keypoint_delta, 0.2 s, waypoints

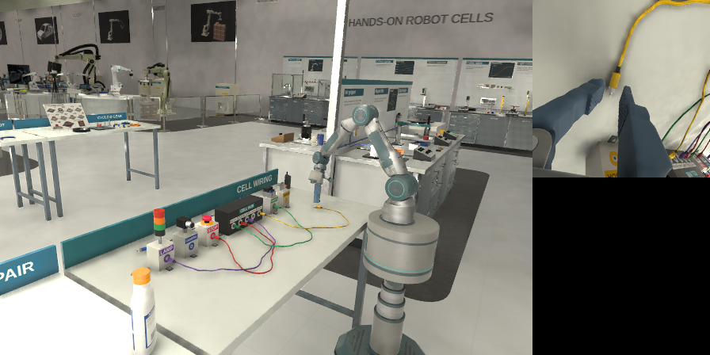R 319 691 2008, -8 94 -34, -23 -35 -91, 27. Base. Camera 736, 1 27 96, 100 -4 0

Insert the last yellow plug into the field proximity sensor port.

R513526491496496488503505512 B500500500
